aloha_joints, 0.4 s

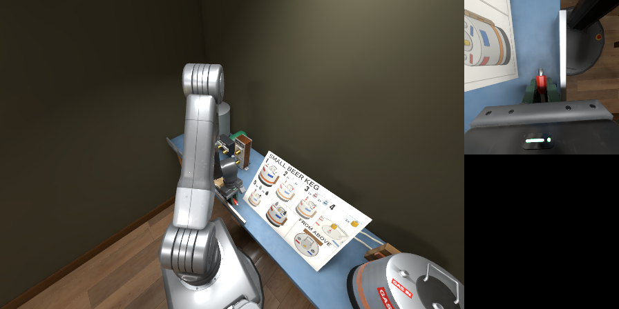R joints 35 55 121 -28 18 158, 246 -240 776, -24 -1 -97, -25 97 5, 19. Torso joints 485. Base. Camera -98 -40 1528, 61 -34 -71, -48 -88 0
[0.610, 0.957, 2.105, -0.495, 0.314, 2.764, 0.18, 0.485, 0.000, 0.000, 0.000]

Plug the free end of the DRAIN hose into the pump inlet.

[0.573, 0.887, 2.112, -0.439, 0.375, 2.699, 0.00, 0.485, 0.000, 0.000, 0.000]
